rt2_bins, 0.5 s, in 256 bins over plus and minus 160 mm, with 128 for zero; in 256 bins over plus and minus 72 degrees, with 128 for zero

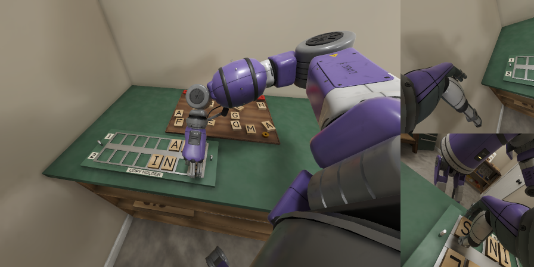R 336 -193 40, 1 5 -100, -67 74 3, 49, tips 15 14 124, 23 78 125, 6 78 126, -10 43 56. L 525 251 247, 0 0 -100, -100 0 0, 96, tips 15 12 123, 21 -106 124, 4 -106 125, -13 -107 122. Base. Head -40 47. Camera 152 -51 447, 52 -44 -73, -64 -76 0

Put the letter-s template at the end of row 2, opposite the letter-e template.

0 128 130 126 124 129 128 165 128 124 129 128 131 129 128 130 129 128 128 128 128 128 128 128 128 128 0 128 128 128 128 128 128 128 128 128 128 128 128 128 128 128 128 128
